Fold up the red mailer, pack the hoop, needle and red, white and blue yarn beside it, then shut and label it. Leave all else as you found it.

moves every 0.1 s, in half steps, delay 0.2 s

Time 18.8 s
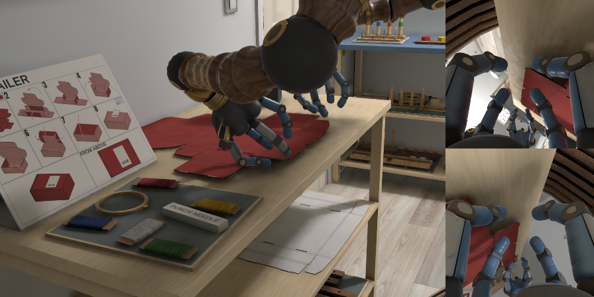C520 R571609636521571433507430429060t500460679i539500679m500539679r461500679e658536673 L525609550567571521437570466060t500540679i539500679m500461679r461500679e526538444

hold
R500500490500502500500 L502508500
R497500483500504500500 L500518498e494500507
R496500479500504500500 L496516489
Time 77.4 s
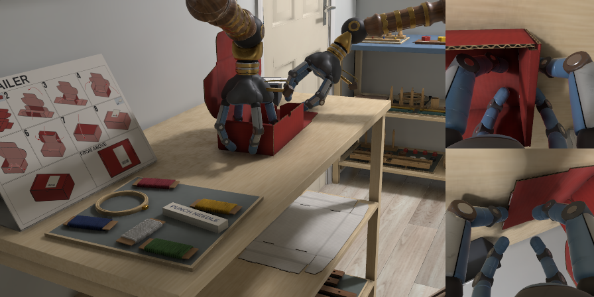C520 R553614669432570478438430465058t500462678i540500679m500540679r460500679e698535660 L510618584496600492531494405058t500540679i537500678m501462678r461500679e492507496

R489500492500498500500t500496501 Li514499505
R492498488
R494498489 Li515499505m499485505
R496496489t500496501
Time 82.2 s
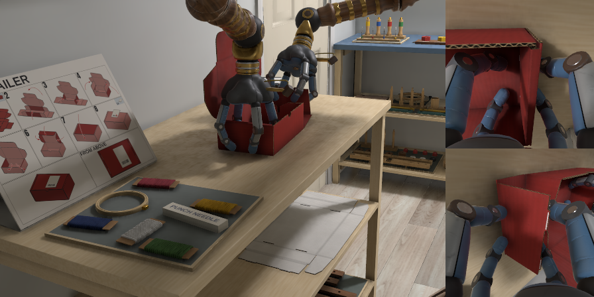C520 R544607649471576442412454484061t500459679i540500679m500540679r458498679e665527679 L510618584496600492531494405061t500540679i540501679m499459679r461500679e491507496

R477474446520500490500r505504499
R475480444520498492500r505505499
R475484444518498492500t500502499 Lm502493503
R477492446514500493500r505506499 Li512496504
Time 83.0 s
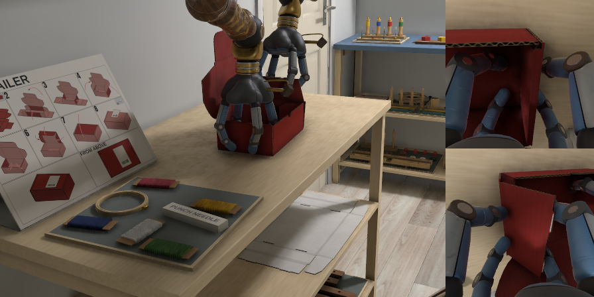C520 R535597632483593468407474473060t500461679i541500679m501541679r463502677e645513689 L510618584496600492531494405060t500540679i540501679m498460679r461500679e492507496

R489462473e481490502 Li511496504m504493502
R488468471498500502500t500499500e480494500 Lm504494502
R484478468
R481498463
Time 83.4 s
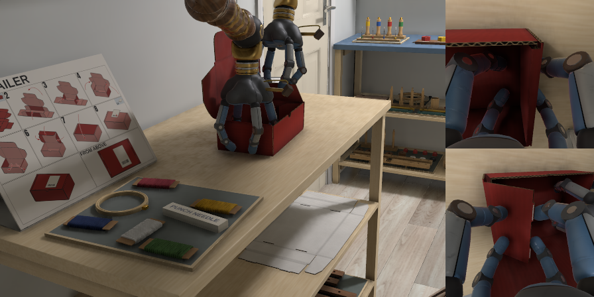C520 R532589626483593467407474473059t500461679i539500679m500539679r460500679e640511690 L510618584496600492531494405061t500540679i541500679m499459679r461500679e491507495

R480518459 Li510496504
R484534468 Lm505495502
R492542480
R498542491r500501501
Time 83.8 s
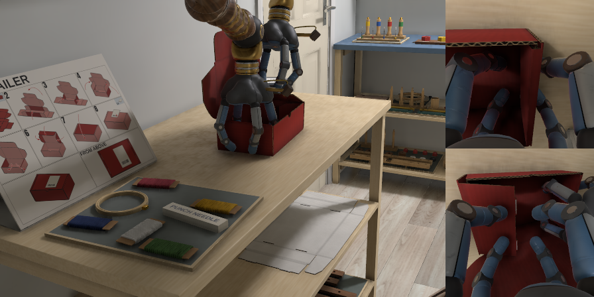C520 R528591618483593467407474473060t500460679i540500679m500539679r460500679e634512688 L510618584496600492531494405061t500540679i541500679m499459679r461500679e491507496

R502540498e498514491
R504524501r501500500 Li509496504
R502508502r500500499 Lm505496502
hold
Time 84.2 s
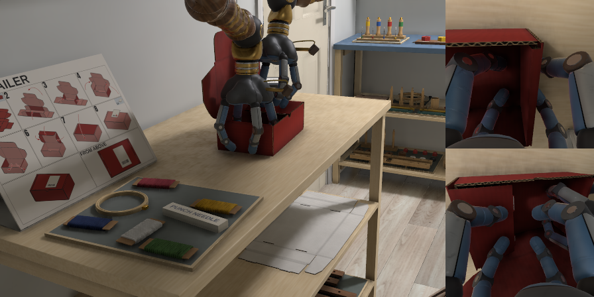C520 R528599616483593466407474473059t500461678i540500679m500539679r460501679e632517685 L510618584496600492531494405061t500540679i541500679m499459679r461500679e491507496

Rt500498501 Lm506496502
R502498502
R507474514498500502500 Lm505497502
R514444532493498505500t500497501 Li508496504
R525424556486498507500
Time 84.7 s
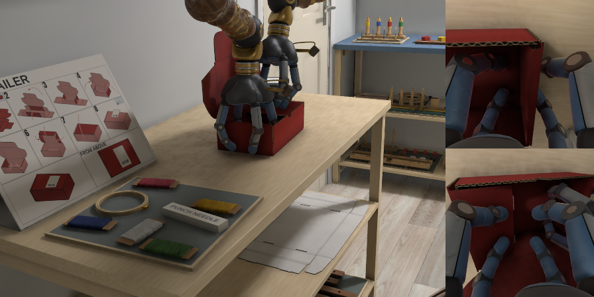C520 R528600617483593466407474473058t500462678i540500679m500539679r460500678e632517685 L510618584496600492531494405061t500540679i541500679m500459679r461500679e491507496

R535418575482500508500 Li508495503
R548440594482500508500e594478518
R555472608482498508500t500501500e596488508
R555496616482500508500
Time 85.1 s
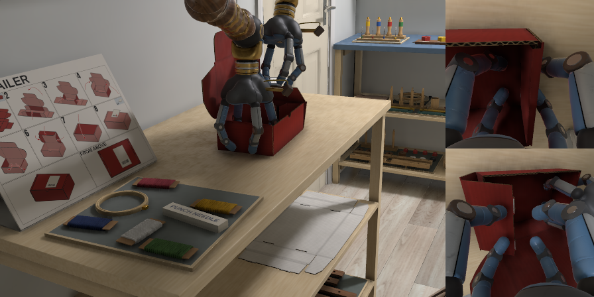C520 R533585628479589459409467476061t500459679i540500679m500539679r460500678e646512690 L510618584496600492531494405061t500540679i540501679m501460679r461500679e491507496

R556512614482500508500 Lm503497501
R542550582484500507500
R524592544487500505500e510550470 Li508494503
R507600514491500504500e488550471
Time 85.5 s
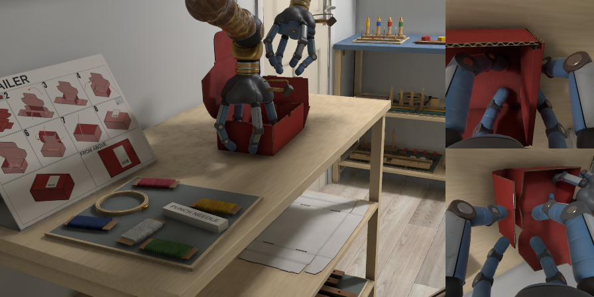C520 R545582653473580447412458480060t500460679i540500679m500539679r460500678e668513689 L510618584496600492531494405061t500540679i540501679m501460679r461500679e491507496

R500584498493500503500e483542472
R493550484496500501500
R488516471498500502500 Lm502497501
R485500464498500502500
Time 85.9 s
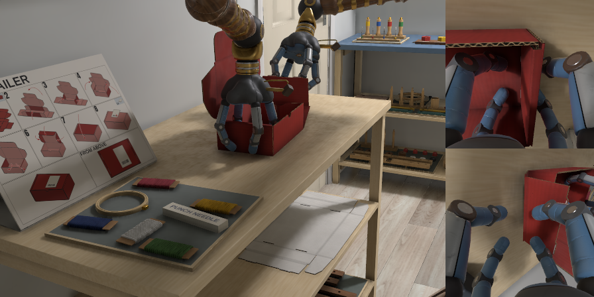C520 R548602658470574440414452484060t500460679i540500679m500539679r460500678e668523682 L510618584496600492531494405061t500540679i540500679m501460679r461500679e491507496

R483498464495500503500
R483498464491500504500m500501500 Lm502498502
R483500466489502506500 Lm501498502
R485502466486502507500
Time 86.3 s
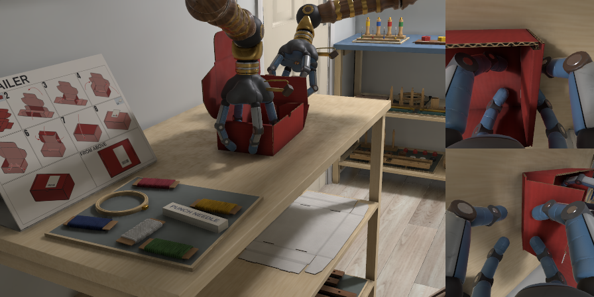C520 R545604653469572437414451486060t500460679i540500679m500539679r460500678e666527679 L510618584496600492531494405061t500540679i540500679m501459679r461500679e492507496

R485502464486500507500e487522485
R480498459502500500500 Li509493503
R475494452518500492500
R480492457523500488500
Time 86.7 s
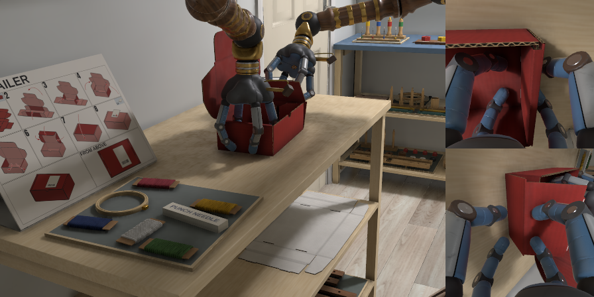C520 R541604644465563430417445492061t500460679i540500679m500540679r460500678e665533675 L510618584496600492531494405060t500540679i540501679m501460679r461500679e491507496

R486494468523500488500
R490494478520500490500 Lm500498501
R490496478518500492500i501501501
R489498475520500490500m500500501
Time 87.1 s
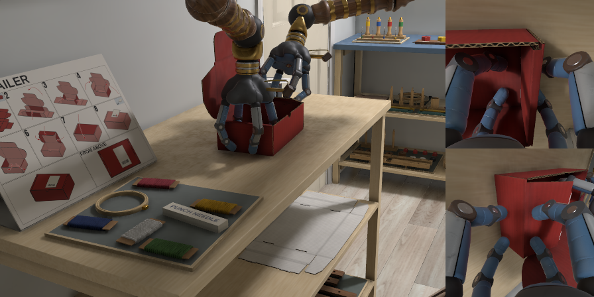C520 R537603637470573439414452485060t500460679i539499678m500540678r460500678e660527680 L510618584496600492531494405060t500540679i540501679m501460679r461500679e491507496

R489498475523500488500
R490502480523500488500e449470518 Li509493503
R494506489522500490500e452472516
R498506491520500490500 Lm500499502
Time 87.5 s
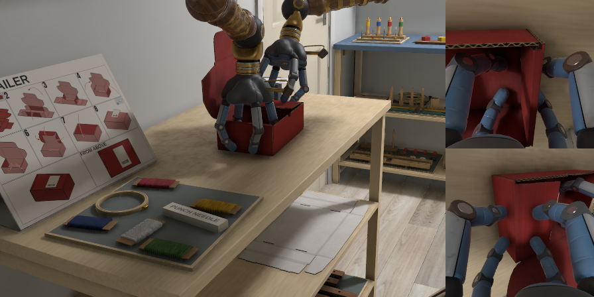C520 R535602632477585453410463477060t500460679i540500679m500540679r460500678e651522684 L510618584496600492531494405061t500540679i540500679m500460679r461500679e491507496

R498506491520500490500 Li509492503
R497508493520500490500
R497512493520500490500m500501500
R497512493521500488500 Li509493503
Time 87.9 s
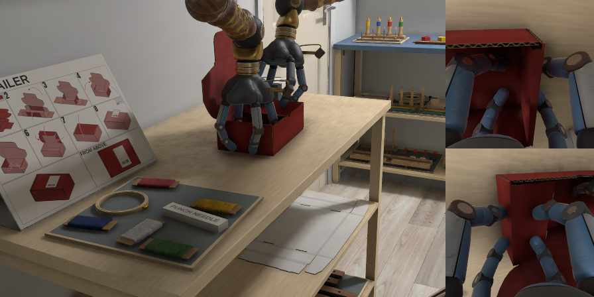C520 R534604631483592465408473473060t500460679i540500679m500539679r460500678e642516687 L510618584496600492531494405060t500540679i540500679m501460679r461500679e491507496

R499512494521500488500i499499499 Lm499498502
R499518494525500489500 Li509494503
R497524493527500487500m499500500
R499526496520500490500 Li508495503m499498501
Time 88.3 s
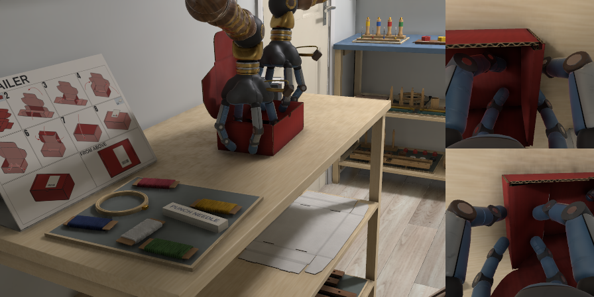C520 R534606630490598480406484470061t500460679i540501679m501540679r460500678e631513687 L510618584496600493531494405060t500540679i540499679m501460679r461500679e491507496

R500526498e470500490 Li508496503
R502528498504500499500e484504490
R502526500502500498500i500498501 Li508497503
R502516500 Li508498503m498498501
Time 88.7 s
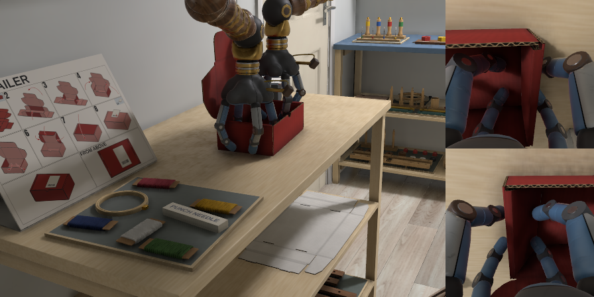C520 R533612630498600496405496468061t500460679i540501678m500540679r460500678e621513684 L510618584496600493531494405060t500540679i541498679m501460679r461500679e491507496

Rm499499500
Li507499504
R500500498
Rt500503500i499499500
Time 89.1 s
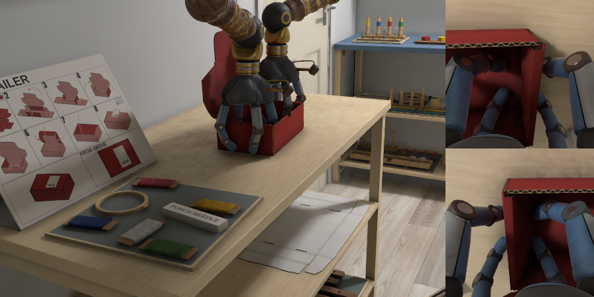C520 R534616630498600496405497468061t500460679i540500679m500540679r460500678e621514683 L510618584496600493531494405060t500540679i540498679m500460679r461500679e492507496

R500500500t500506500i499500500r504500501 Li508500504
R502500502t500506500 Lm499498502
R503500505t500501500r505500500 Li508501504
Rt500499499r506500499
R503500505r506500499 Li509501503
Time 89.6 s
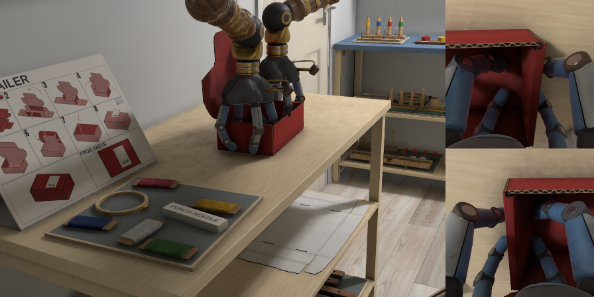C520 R534616630498600496405497468056t500465680i540500680m500540679r463500679e621514683 L510618584496600493531494405060t500540679i539498679m500461679r461500679e492507496

R503500505m500499500r505500500 Li509501503
R503498505r504500500
R503498505r504500500 Li509502503m499497501
R503500505r505500500
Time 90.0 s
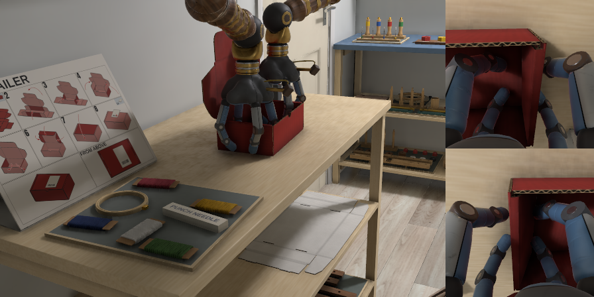C520 R534616631498600496405497468058t500463679i541500680m501541679r469500679e622514684 L510618584496600493531494405059t500540679i540499679m500461679r461500679e492507496

R504500503m499499499r505500500 Li508502503m499496501
Rr505500500
R502498500r505500500 Li508503504
Ri498499499r505500500
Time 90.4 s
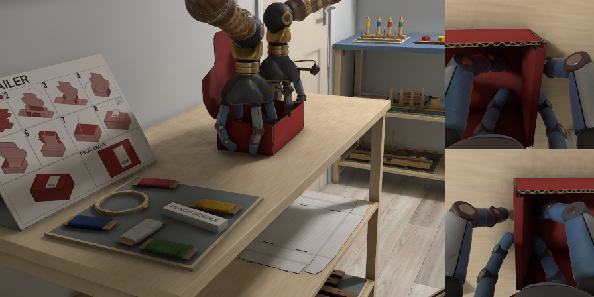C520 R535616632498600496405497468058t500463679i541501680m501541679r474500679e622514684 L510618584496600493531494405060t500540679i540499679m500461679r461500679e492507496

R500496500r506500500
Rt500503499i492499497m499494498r505500497 Lm499496502
Rt500515494i475499490m499477491r521500487 Li509504504
Rt500525488i461499480m499463481r535500475
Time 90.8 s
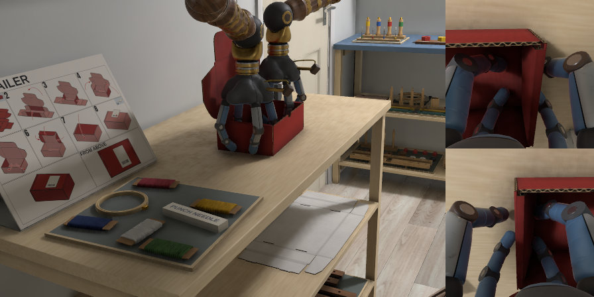C520 R535615632498600497405497468058t500463679i541501680m501541679r478500680e622513684 L510618584496600493531494405060t500540679i540499679m500461679r461500679e492507496

Rt500525486i458499475m499460476r539501470
Rt500515490i466496478m497468480r537505471 Li509504503m499495502
Rt500511493i480493488m495481489r532507475 Lm498495502
R501496496t500510495i482496489m497484491r529507478
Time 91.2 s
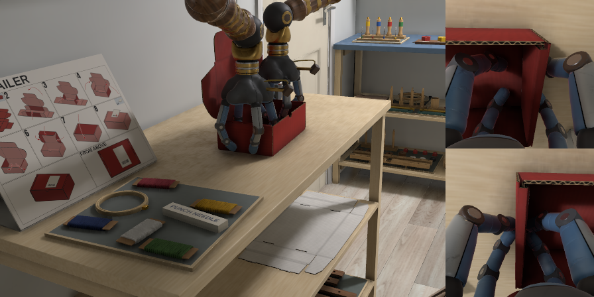C520 R535616633498600496405497469011t500484669i514504668m503515667r490494673e622514684 L510618584497600493531494405059t500540679i539501679m500462678r461500679e492507496

R501496496m497483491r529507479 Lm498493502
Ri481496489m497483490
Ri481496487m497483488 Li510501504
Rt500508496i484496490m498486491r526508482 Lm498492503
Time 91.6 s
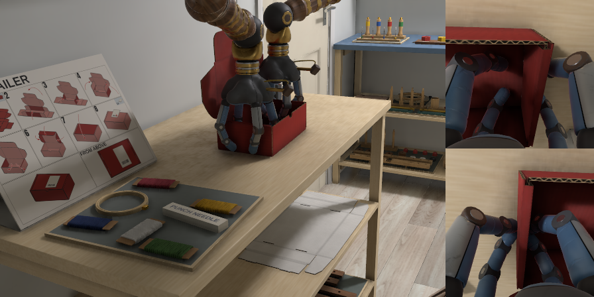C520 R535616633498600497405498468010t500484670i514504669m503514669r490494674e622513684 L510618584496600492531494405058t500540679i539501678m500462678r461500679e492507496

R501500496502500498500t500505498i488496493m498490494r521508486
R499504496505500497500t500503499i491496495m498492496r518508488
R499506494509500496500t500502499i492496495m498494496r517508489 Li510501505m498492503
R499510494511500494500t500501499i493497496m498495497r515508491
R499514494514498493500t500500499i494497496m498496497r514508491 Li511501505m498491503
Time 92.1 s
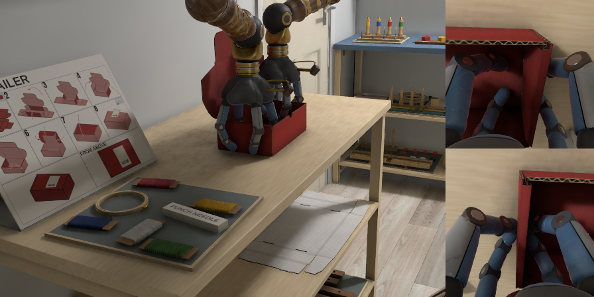C520 R535616633499600498405499468011t500484671i514504670m503514669r490494675e621513683 L510618584496600492531494405059t500540679i539501678m500462678r461500679e492507496

R499518494516498493500i495496497m498496498r513509492 Li511501504
R499520494514500493500t500501500m497499500r512509493
R499520494512500492500t500501500i497496499r515506490
R499520494511500494500r515506491 Li512501504
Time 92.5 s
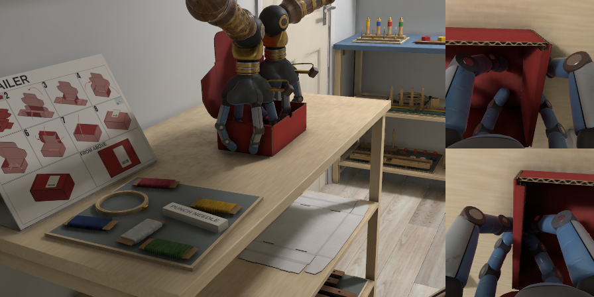C520 R535617633504600509405507468013t500482671i515504669m503515669r490494674e614513681 L510618584496600492531494405060t500540679i539500679m500461679r461500679e492507496

R501516494509500498500t500501500i498496500
R501512494m498498499r514508491
R501510496500500498500t500501500
Ri497497499r514508492
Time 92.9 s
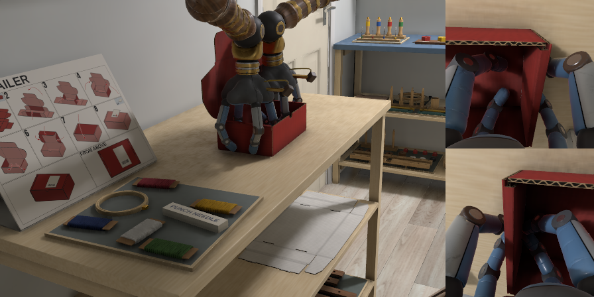C520 R535619632508598517406513469015t500481672i515504670m502515670r490493674e608513678 L510618584496600492531494405060t500540679i539500679m500461679r461500679e492507496

hold
Rt500501500i498498499m499499500r508504496 Lt500504500i517500504m498487503r495500500
R501508494t500501500i500499500m500499500r502501499 L501514496t500510500i524500503m498480502r490500500
Rt500499500i501500500m500501500r499500500 Lt500514500i532500502m498472502r485500500
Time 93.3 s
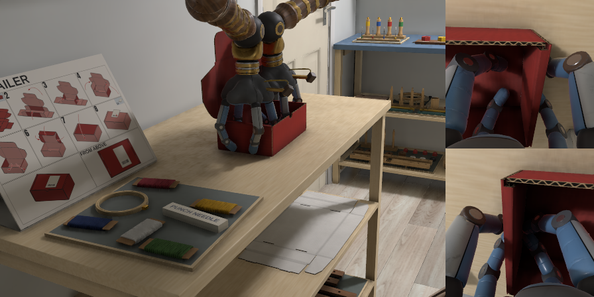C520 R535619632508598517406513469015t500481672i515504670m502516670r490493674e607513678 L510618584496600492531494405060t500540679i539500679m500460679r461500679e492507496

R501502496t500498500i502500500m500502500r499500499 L503512496t500517500i540500500m498465500r483500500
R501492496t500498500i503500500m500503500r499501499 L505496497t500517500i545500499m498460499r482500500
R503474495t500498499i503500500m500503500r499501499e496486507 L509466498t500517500i546500496m499459497r481500500
R505454495t500489502i512499504m500512504r488503501e497476514 L509428498i531500495m500472496r487500500
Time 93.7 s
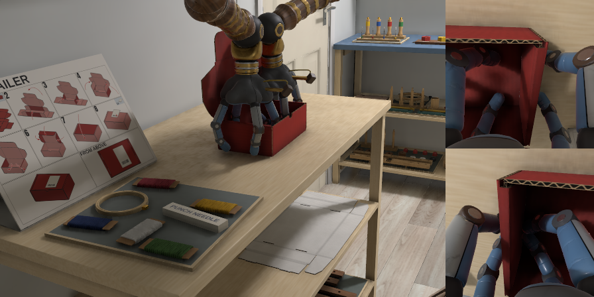C520 R535619632509598517406514469018t500479673i516503670m502517670r487492675e607513678 L510618583496600492531494405100t500558679i561500679m499439679r444500679e491506495

R507436497t500480504i520498506m499521506r472505502e499470516 L509398498i511501498m500489498e478446495
R507428497t500477506i520498507m499520507r466506502e499468516 L510390490i504505499m497495499e478442489
R507426497t500488504i515498505r476506502e497468516 L503392478i498506500m495499500e479444475
R505426497t500498502m499507503r492504502e497468514 L494410452500500498500i495506500m495502500e482450447
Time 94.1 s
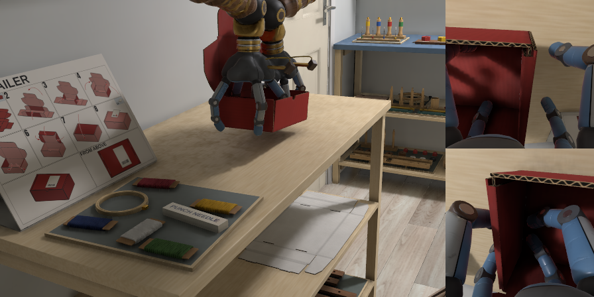C520 R535608632508598517406513469049t500463676i531502675m501532674r470495676e608509681 L511601583495599491531493405137t500571679i589495677m503415677r429500679e488499494

R506428499i503497501r502502502e497468514 L478446410i493507501m494504501e490460402
R513432505498500502500i502497501e514470519 L467474377503500496500i492506501m495506501e501468367
R529438516487500505500m500502501 L460484367503500496500i492504501m497507501e514472356
R548448533475500511500i499499500e602472550 L454486370502500498500i490501501m501508501e525466362
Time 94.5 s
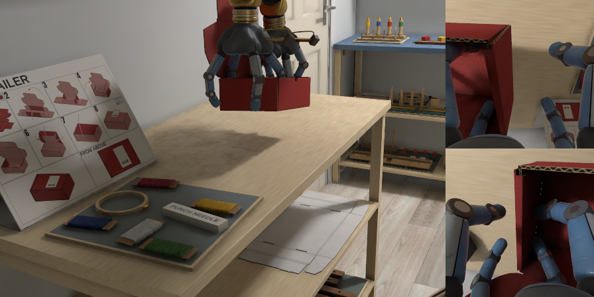C520 R537592632508598517406513469065t500457679i542500679m500541678r455500679e608501685 L508585569495600492531494405134t500571679i583502678m499418678r429500679e485488481

R563464548468500516500e628442560 L443492380502500498500i493497501m503507500e531464372
R572472556464500517500e637414557 L433494390503498496500e536466387
R570476554464500517500e636408545 L425498398e536468405
R567478551464500515500e640440523 L420500405500500498500i499499500e535474421
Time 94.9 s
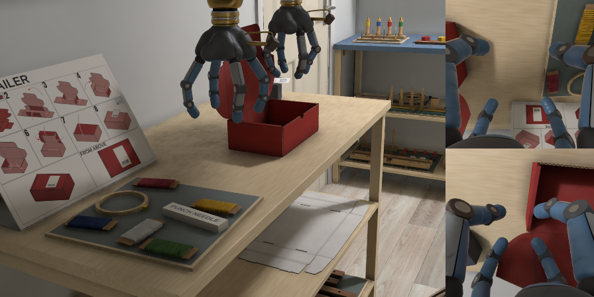C520 R547582638498600498405497468066t500457679i543500679m500543679r457500679e629492696 L496583541497600496531497405126t500572679i574502679m499427679r429500679e490481448

R565478550464500515500e651482503 L417500407502500498500e535474432
R565478550464500517500 L419500407e533474440
R565478548464500517500 L418498405502498500500e534482446
R563480548466500515500 L418498405504498499500e532486454
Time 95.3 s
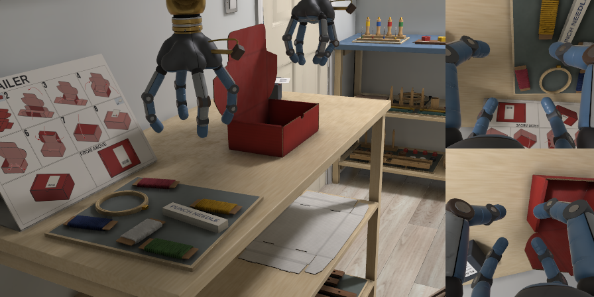C520 R561576649486595472407477471066t500457679i543499679m500543679r457500679e662479701 L478583520499600498531498405125t500572679i572500679m500428679r429500679e499474428

R551482539473500513500 L428498415
R537488528480500510500 L444500435502500500500
R521496515489500506500 L469502463
R507498504496500501500
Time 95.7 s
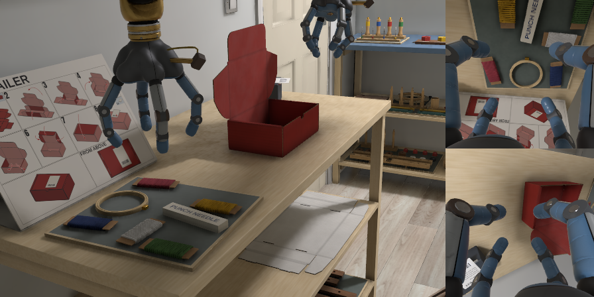C520 R573571657475584452411461478066t500457679i543499679m500543679r457500679e690484695 L461582500500600500532500405124t500572679i572500679m500428679r429500679e506470417

hold
hold
R502500500
hold
